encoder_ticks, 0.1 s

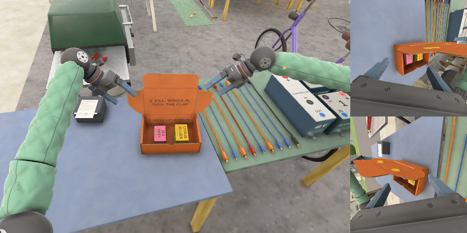R joints 91 68 -82 114 -76 54 -126, 762 -271 224, 36 60 -71, -4 -75 -66, 100. L joints 85 25 -70 65 116 -96 0, 927 58 210, -31 -54 -78, -60 -53 60, 100. Torso joints 530. Base. Camera 351 241 759, 53 -41 -75, -57 -82 5
3084,2819,1113,3347,1185,2659,617,100,3015,2335,1250,2790,3372,959,2043,100,530,0,0,2048

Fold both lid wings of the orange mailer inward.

3084,2819,1112,3347,1185,2659,618,100,3009,2295,1281,2718,3400,939,1959,100,530,0,0,2048
